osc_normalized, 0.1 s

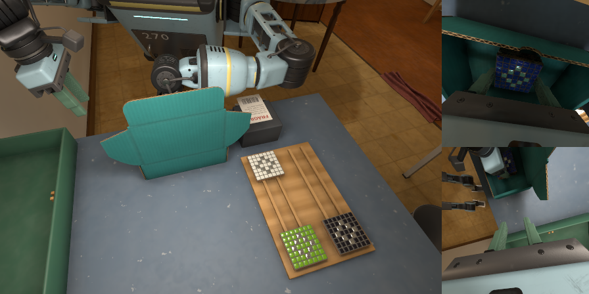R 583 -72 1030, -4 20 -98, 95 30 2, 35. L 519 111 840, 20 8 -98, -36 93 1, 81. Base. Camera 938 259 1404, -59 -5 -81, -10 99 2

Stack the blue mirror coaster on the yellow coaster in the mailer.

[0.000, 0.000, 0.000, 0.000, 0.000, 0.000, 0.36, -0.001, -0.002, 0.003, 0.000, 0.000, 0.000, -0.37, 0.000, 0.000, 0.000]
